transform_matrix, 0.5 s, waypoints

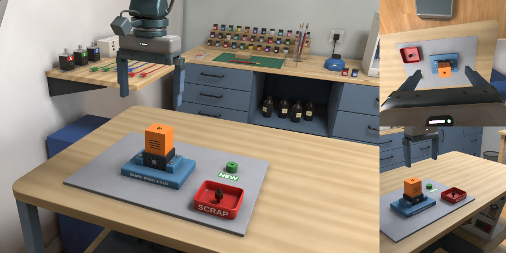R 577 113 1020, 0 0 -100, -12 99 0, 110. Camera 51 -259 1239, 81 43 -41, 48 -88 4
matrix: -0.992 -0.125 -0.002 0.577 -0.125 0.992 0.004 0.113 0.002 0.005 -1.000 1.020; gripper: 0.110

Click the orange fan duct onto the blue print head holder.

matrix: -0.992 -0.124 -0.007 0.570 -0.125 0.992 0.004 0.111 0.007 0.005 -1.000 1.024
